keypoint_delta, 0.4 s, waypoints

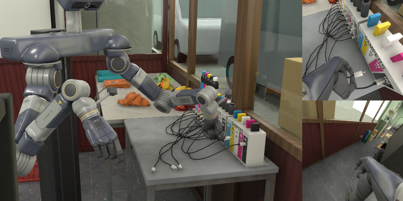R -110 459 965, 22 97 14, 52 0 -85, 36, tips 15 12 111, 15 82 113, 7 44 74, -10 40 66, -21 39 60. L 311 592 1412, 45 83 -32, 19 -45 -87, 0, tips 17 -39 106, 19 -53 108, 7 -45 63, -10 -43 56, -22 -42 51. Base. Camera 692, 0 28 96, 100 0 0

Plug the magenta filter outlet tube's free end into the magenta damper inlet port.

R500500500497499504501499497t500500500i500500500m500500499l500500500 L520509502509496501503501507t504478485i505520484m500499499r500500500l501500500 B500500500
